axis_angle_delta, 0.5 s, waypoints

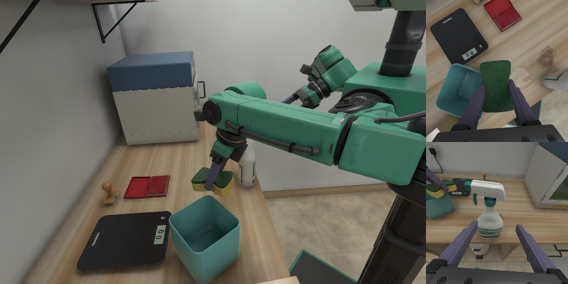R 314 85 228, 62 54 -58, 66 -75 0, 80. L 306 390 173, 34 8 -94, 28 -96 2, 44. Camera -11 706 536, 61 -62 -50, -73 -68 -6

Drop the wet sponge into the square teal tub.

right position: 0.0 0.0 0.0
left position: -3.7 7.2 0.4; rotation: -0.03 0.23 0.97 16.7; gripper: 4.2
